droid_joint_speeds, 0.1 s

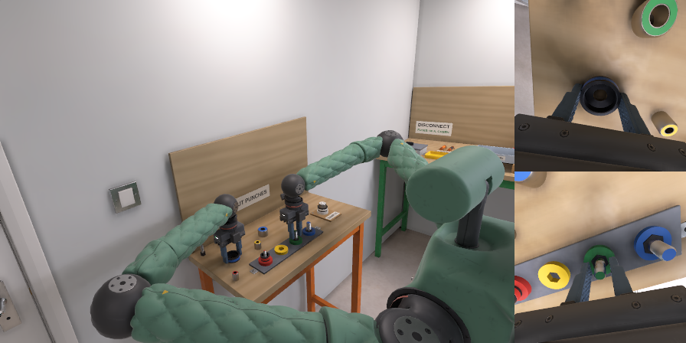R joints 113 39 -105 121 -74 81 -95, 624 -75 42, 0 0 -100, -11 -99 0, 28. L joints 106 44 -101 109 -80 86 -115, 735 159 14, 0 0 -100, 1 -100 0, 55. Torso joints 483. Base. Camera -60 674 673, 72 -61 -33, -67 -74 -9

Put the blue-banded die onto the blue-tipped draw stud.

[0.04, 0.01, 0.05, -0.02, 0.07, 0.06, -0.02, 0.74, 0.00, 0.00, 0.00, 0.00, 0.00, 0.00, 0.00, 0.59, 0.000, 0.000, 0.000, 0.00]
